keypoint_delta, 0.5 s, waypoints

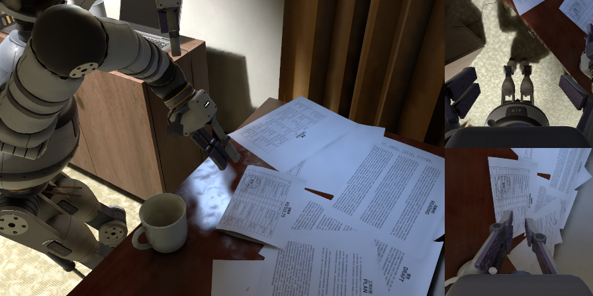R -14 549 648, 55 80 -21, 75 -59 -30, 20. L -128 385 856, 0 100 0, 20 0 -98, 120. Camera 668, -3 63 78, 100 4 0

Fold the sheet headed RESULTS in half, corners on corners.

done
